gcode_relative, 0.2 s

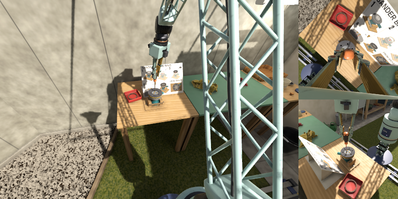R 846 -5 309, 12 6 -99, 62 -79 2, 32. Base. Camera 61 195 778, 73 -14 -67, -19 -98 0

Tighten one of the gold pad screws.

G91 G1 X0.0 Y0.4 Z0.1 A-0.4 B0.8 C-14.7 S1.0
